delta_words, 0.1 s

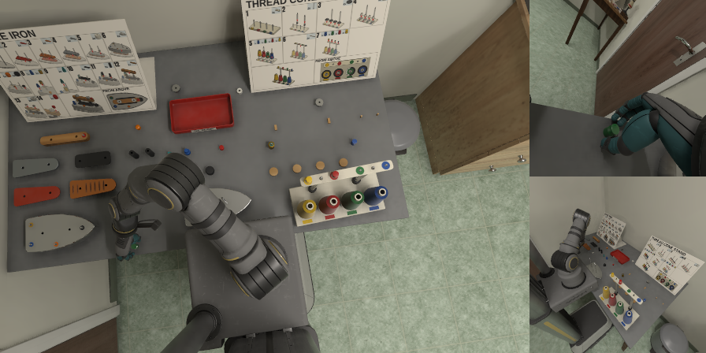R -390 1077 1, 0 100 0, -46 0 -89, 31, tips 13 17 105, 18 61 106, 3 62 105. Base. Camera 1095, 0 98 20, 100 0 0

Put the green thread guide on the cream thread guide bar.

R down 5 away 1 tipaway 0 close 11t500505500i499494500m500495500 B500500500
